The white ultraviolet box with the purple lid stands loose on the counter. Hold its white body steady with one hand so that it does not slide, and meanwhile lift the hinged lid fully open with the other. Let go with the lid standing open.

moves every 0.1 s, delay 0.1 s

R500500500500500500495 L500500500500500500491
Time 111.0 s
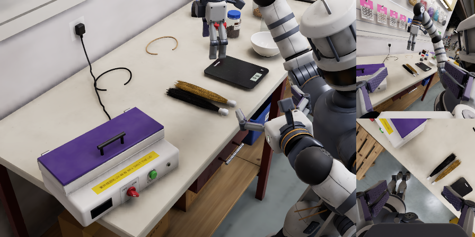C538 R524654526500600500480500598120e567629567 L551645446479510597595477523120e615663354

R496502495501499501500 L493503500499499499500
R491504488502497503485 L482508499498496498475
R483508478503494506500 L467515499496493497500
R476510470504491509485 L454522499495490496466
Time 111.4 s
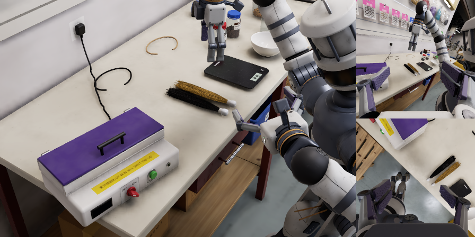C538 R523655523498600502478498598105e566629565 L547647446476512596594476526102e614663355

R471513465505489511500 L446525499494488495500
R469514463506489511488 L443528499494488494479
R469514463505489511500 L443528498493487494500
R469514463505489511489e485501473 L443528499493487495478
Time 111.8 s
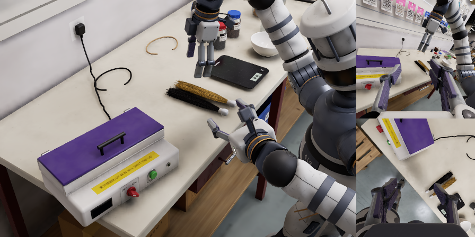C538 R514659512486599507468489594085e562627556 L530655446467520592588473538067e605658358

R469515463505488512500 L443528499493486495500
R469516463505489512488 L444529499493487495478e470489518
R469517464505489512500 L444529499493487495500e469489521
R469518464505489512489 L444530500493487495478e467491524
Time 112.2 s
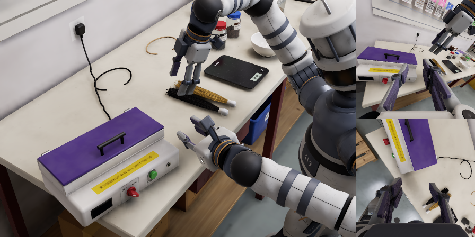C538 R501665496470595511456476587064e557627545 L506666445454532583578470555030e594653364

R468519465505488512500 L444530500494486495500
R469519466505488512491 L446531501494486495482
R469520467505488512500 L446531501493486495500
R469523468505489512500 L447533502493487495500
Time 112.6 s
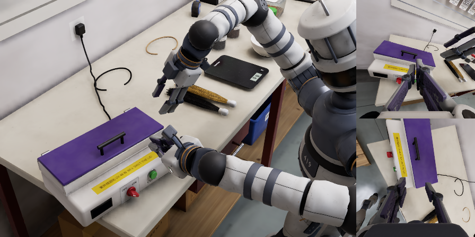C538 R490672483456589512449463578046e552630534 L486678445444541572566470569000e581650374

R468526471505489512500 L448535503493487495500
R468528473505488512500 L449536504493487495500
R472529479505489511500 L454535505494487496500
R476528484504490509500e488514491 L462533507494488496500
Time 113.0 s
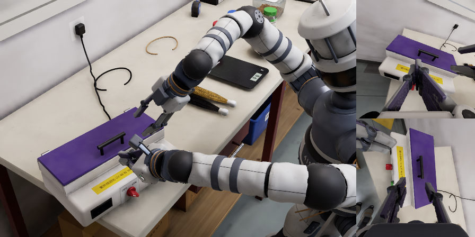C538 R478682472442581511444451567046e548634524 L467691446438552559553472580000e568651388

R483524491503492507500 L473527506496491497500
R488518495502494506500 L482520506497493498500
R494513499 L491515503498495499500
hold
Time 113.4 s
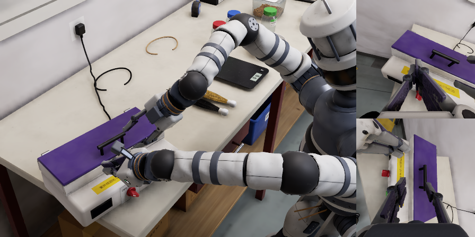C538 R472690469435575509443443560046e545638521 L457701448435557550543474586000e559655401

L499500500
hold
hold
R494513501 L494510504
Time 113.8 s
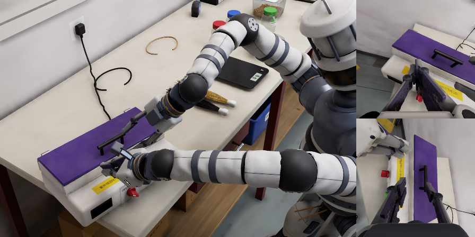C538 R472691469434575508443443560046e544638522 L457701448434557549542475587000e559655403

R489525501 L489519507
R483534502 L488528509500501500500
R481532502 L489529507
R484524503 L494524504
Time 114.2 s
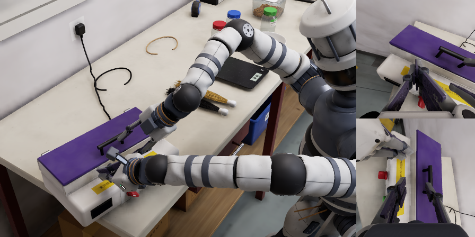C538 R467700469434575509443443559046e542642520 L453709450435558549543474587000e556660405

R488516502500500501500 L498518502
R493508501 L499509500
hold
hold
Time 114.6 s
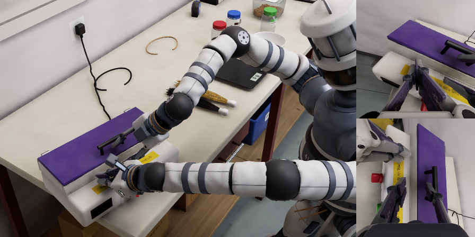C538 R464705470434574509444443560046e539646519 L452713451434556549543475587000e554665406

R499501500 L500505500
hold
hold
hold
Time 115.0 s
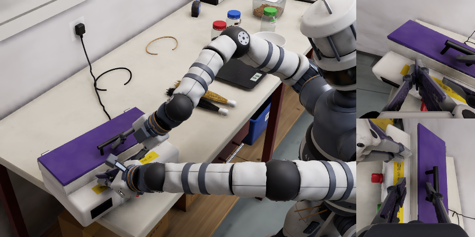C538 R463706470434574509444443559046e539647518 L452713451434556549543474587000e554666406

R499498500
R498498500
hold
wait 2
R497495502e499501504 L500508500
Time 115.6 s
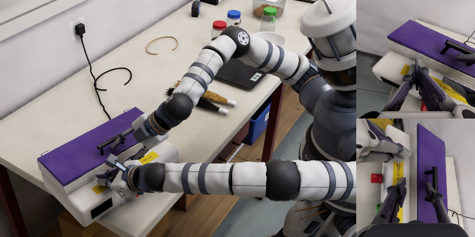C538 R463706470434574509444443559046e539647519 L452713451434556549543474587000e554665406

R495489505 L500510500
R492483508501500501500
R490481510503500503494
R487479512506500505500
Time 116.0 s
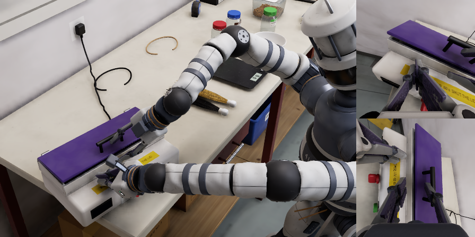C538 R462702471433574509444442559045e539646520 L452713451433556549543474587000e554666406

R485479515507500506485
R483479517507500507500
R482480518507500507491
R481479519507501507500
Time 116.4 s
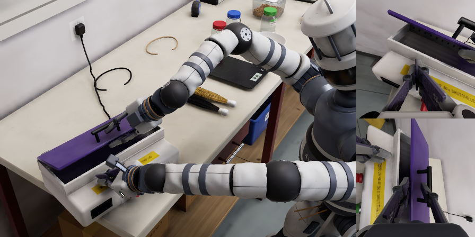C538 R457694477428567515449433554029e540644520 L452713451433556550543474587000e554666406

R482478518507501507500
R486473513507500507500e502496500
R489467509508500507500e504495498
R491468508508500507500
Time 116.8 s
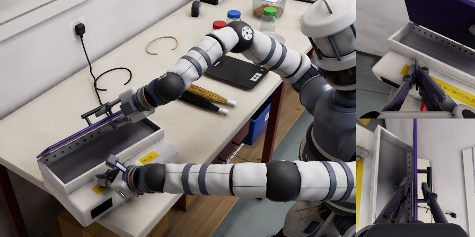C538 R451685483422559521455424547029e541643520 L452713451433556550543474587000e554666406

R489472510507500507500
R486480513505500505500
R484486516503500503500
R482490518
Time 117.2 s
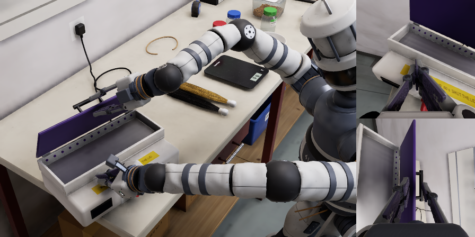C538 R447675487418552525461418541030e542642520 L452713451433556550543474587000e554666406

R481493519
R480495520
R480498520
R482500518
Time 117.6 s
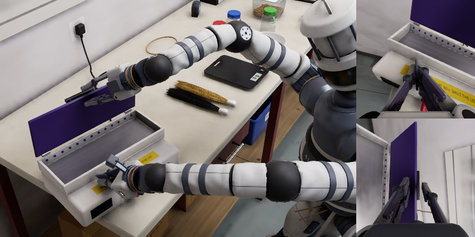C538 R440672494418551526461417541030e541644521 L452713451433556550543474587000e554666406

R485501514
R489501510
R492501507
R495502504
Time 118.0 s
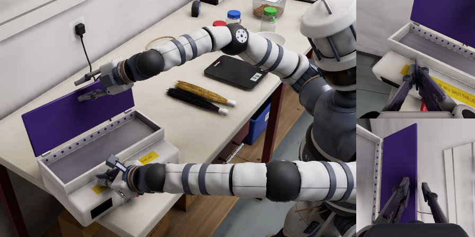C538 R436672499418551525461417541030e539646522 L452713451433556549543474587000e554666406

hold
hold
R503498500500500499540
R510494497499500498540 L500508500
R520488492497500498540e509484509 L502500499
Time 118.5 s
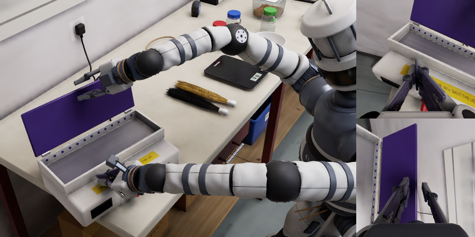C538 R436672500418551525461417541030e539646523 L452713451433556550543474587000e554666406

R527485487496500497540e512481509 L504488496498500499540
R532483485496500496540e513480508 L512473490499500499540
R534483484496500496540 L519460483500500500540
R534486483496500496518 L527462477500500499540
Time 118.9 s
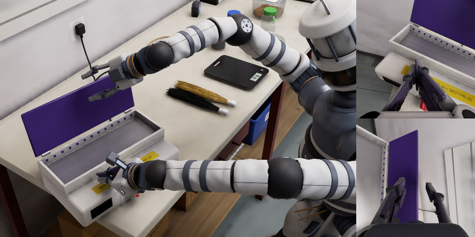C538 R444667496419555523459420544062e543640526 L454709450434557549543475587000e556661405

R532490481496500495500 L530467475500501499540
R528493482497501495500 L529474475500501499540
R524494483497501496500 L527479478500501499540
R518496487 L520487483500500499535
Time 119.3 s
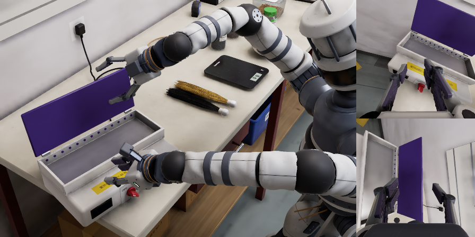C538 R457662490422559520455425548080e548633527 L464695441434557549543475587045e566648395

R511499492498500498500 L514492488
R506500496 L507497494
R502501498
hold
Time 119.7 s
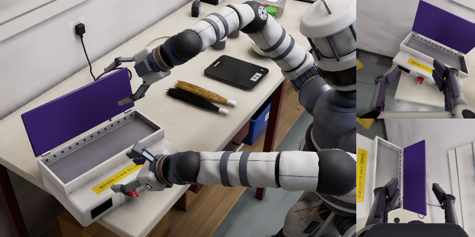C538 R462660487423561519454427550080e550631526 L470691436434557549542475587080e572643390

hold
L500501500
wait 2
R500503500
hold
